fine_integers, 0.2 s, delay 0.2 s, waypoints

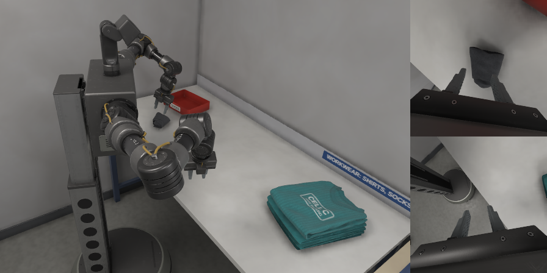R 329 -340 272, 1 34 -94, 100 -5 0, 39. L 291 518 99, -21 18 -96, 74 -61 -28, 56. Base. Camera 99 -1268 1046, 22 82 -53, 97 -23 6
32897,-34019,27162,-20810,-19877,-3644,3913,29136,51813,9930,-26044,-12362,1723,5632,0,0,0

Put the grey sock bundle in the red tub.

32964,-34084,27149,-20805,-19868,-3640,3913,29314,51664,9918,-26070,-12361,1720,5632,11,5,-8
